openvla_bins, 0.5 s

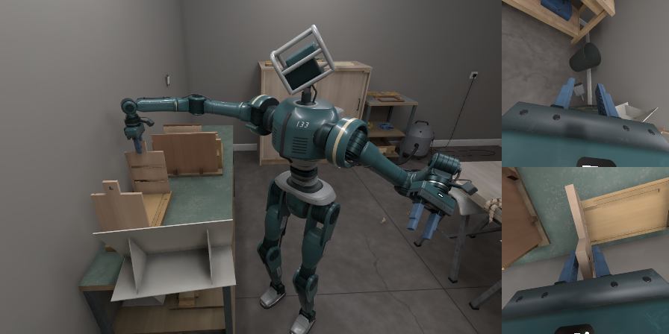R -520 -83 1292, 5 87 49, 5 48 -87, 26. L 447 168 724, -49 83 -26, -84 -53 -11, 40. Base. Camera 840, 0 -87 -49

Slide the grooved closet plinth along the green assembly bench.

144 72 93 118 125 146 74 128 128 128 128 128 128 92 128 128 128
